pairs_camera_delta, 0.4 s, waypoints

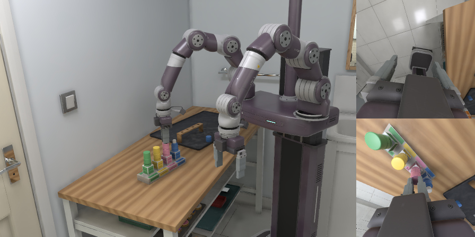R -59 99 1546, 5 95 32, -29 -30 91, 14. L 173 168 1121, 5 94 32, -58 -24 78, 94. Base. Camera 742, -5 -94 -32

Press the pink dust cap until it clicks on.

R: position x=+2 y=+14 z=+5 | L: position x=+1 y=+0 z=+0
